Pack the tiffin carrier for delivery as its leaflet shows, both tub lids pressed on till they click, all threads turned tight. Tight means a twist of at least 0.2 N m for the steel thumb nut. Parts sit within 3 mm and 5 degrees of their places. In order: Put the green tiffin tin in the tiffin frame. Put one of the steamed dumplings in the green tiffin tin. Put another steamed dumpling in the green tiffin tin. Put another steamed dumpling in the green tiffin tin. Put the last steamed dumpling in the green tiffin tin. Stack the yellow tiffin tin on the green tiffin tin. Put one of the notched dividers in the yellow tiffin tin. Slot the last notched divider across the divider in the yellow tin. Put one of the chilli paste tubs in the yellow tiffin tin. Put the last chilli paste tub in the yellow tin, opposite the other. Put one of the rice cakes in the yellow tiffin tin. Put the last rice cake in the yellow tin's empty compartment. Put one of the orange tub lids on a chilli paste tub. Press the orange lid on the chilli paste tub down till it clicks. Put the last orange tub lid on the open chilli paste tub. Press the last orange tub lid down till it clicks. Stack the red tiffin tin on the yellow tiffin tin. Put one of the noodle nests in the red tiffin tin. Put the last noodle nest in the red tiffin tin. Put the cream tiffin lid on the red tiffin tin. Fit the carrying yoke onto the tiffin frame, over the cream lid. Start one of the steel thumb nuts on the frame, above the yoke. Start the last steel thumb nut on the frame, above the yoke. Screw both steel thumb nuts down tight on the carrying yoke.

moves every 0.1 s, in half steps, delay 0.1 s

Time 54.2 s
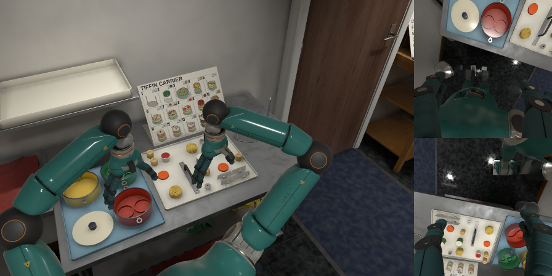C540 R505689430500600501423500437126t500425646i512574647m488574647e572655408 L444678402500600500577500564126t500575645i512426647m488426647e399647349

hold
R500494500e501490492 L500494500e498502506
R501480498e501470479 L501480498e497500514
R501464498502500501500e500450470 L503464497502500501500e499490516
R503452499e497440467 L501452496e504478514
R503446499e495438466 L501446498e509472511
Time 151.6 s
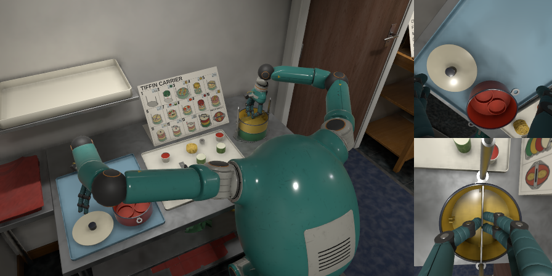C540 R554734567482598498452493588000t500490645i512507645m488505645e635678544 L395737448500600500535500594126t500596631i512405633m488405633e436660387

R500522500
hold
hold
R500500500
hold
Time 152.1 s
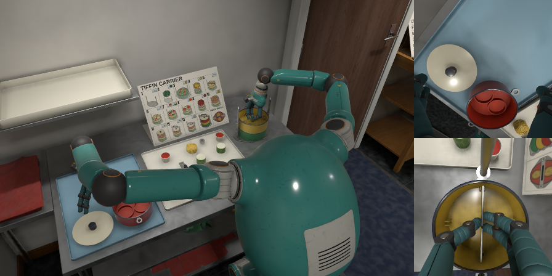C540 R554738567482598498452493588000t500490645i512507645m488505645e636680544 L395737448500600500535500594126t500596631i512405633m488405633e436660387

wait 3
R501500498
R501502498
R501502498
R501502498
R501508498
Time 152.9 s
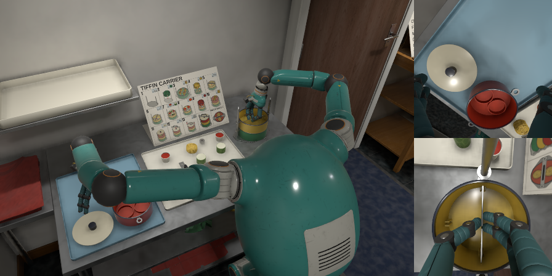C540 R554738567482598498452493588000t500490645i512507645m488505645e636680544 L395737448500600500535500594126t500596631i512405633m488405633e436660387

R500514500
R500512500
hold
hold
hold
hold
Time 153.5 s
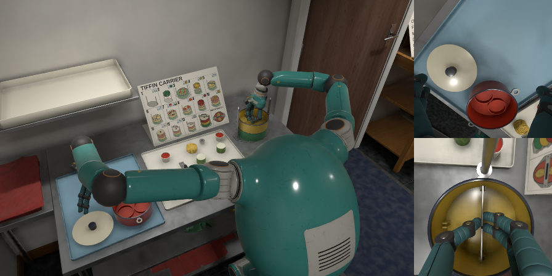C540 R555740567482598498452493588000t500490645i512508645m488506646e636681544 L395737448500600500535500594126t500596631i512405633m488405633e436660387

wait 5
Rt500505498i500496498m500495498
Rt500502499i500499499m500498499
Rt500499500i500501500m500501500
Rt500498500i500502500m500502500
Rt500498500
hold
R498500499
Rt500501500
hold
hold
R500476500t500499500i500501500m500504500
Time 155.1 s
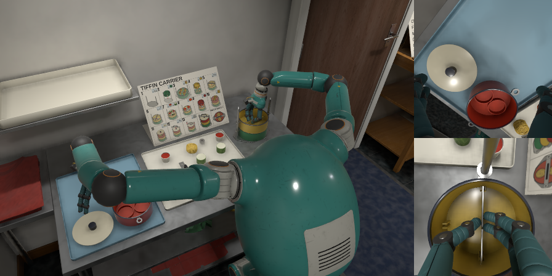C540 R554740567482598498452493588003t500488645i512509645m488507646e636681544 L395737448500600500535500594126t500596631i512405633m488405633e436660387

R501454498t500499500
R498456489i500501501
R493468472t500499501i500502501m500503501
R487474447t500499501i500502501
R478472423500502500500t500498501i500503501m500502501e496476499
